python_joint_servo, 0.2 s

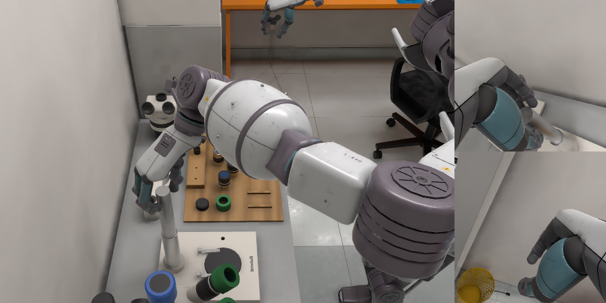R joints 124 121 -106 130 -118 48 -152, 441 -600 1053, 18 -3 -98, 97 -17 18, 15, tips 22 33 154, 23 83 155, 9 55 93. L joints 134 45 -112 106 69 -91 108, 752 244 1152, 1 -2 -100, -67 -74 1, 39, tips 21 -28 153, 34 -87 155, 9 -87 155. Torso joints 498. Base. Camera 618 868 1893, 0 -71 -70, -100 1 0
right.servo_j([2.167, 2.108, -1.848, 2.276, -2.061, 0.833, -2.654])
right.gripper.move(0.015)
right.move_thumb(0.022, 0.033, 0.154)
right.move_index(0.023, 0.083, 0.155)
right.move_middle(0.009, 0.055, 0.093)
left.servo_j([2.334, 0.785, -1.952, 1.858, 1.202, -1.580, 1.884])
left.gripper.move(0.039)
left.move_thumb(0.021, -0.028, 0.153)
left.move_index(0.034, -0.087, 0.155)
left.move_middle(0.009, -0.087, 0.155)
torso.move(0.498)
base.move(0.000, 0.000, 0.000)

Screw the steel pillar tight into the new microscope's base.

right.servo_j([2.168, 2.109, -1.847, 2.277, -2.060, 0.832, -2.655])
right.move_thumb(0.021, 0.033, 0.154)
left.servo_j([2.323, 0.679, -1.962, 1.741, 1.340, -1.780, 2.208])
left.move_index(0.034, -0.087, 0.154)
left.move_middle(0.009, -0.088, 0.155)
